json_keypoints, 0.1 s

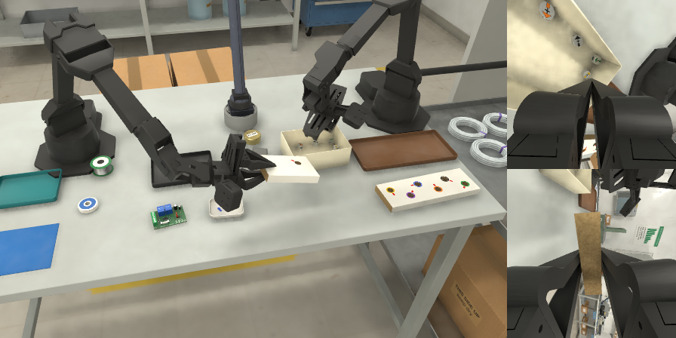R 384 -4 983, -9 96 -26, -11 25 96, 17. L 201 205 928, -27 39 -88, -58 66 47, 0. Camera 1032 -176 1562, -74 15 -65, 20 98 0
{"right": {"points": [395.4, -119.4, 1013.6, 386.2, -8.5, 964.9, 382.3, 0.7, 1000.9]}, "left": {"points": [233.8, 158.8, 1033.7, 195.4, 212.1, 932.8, 207.0, 198.8, 923.3]}}

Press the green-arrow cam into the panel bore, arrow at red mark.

{"right": {"points": [395.5, -119.4, 1013.4, 385.6, -7.3, 969.7, 382.8, -0.6, 996.0]}, "left": {"points": [232.4, 160.2, 1030.8, 193.1, 213.3, 930.1, 204.8, 200.1, 920.6]}}
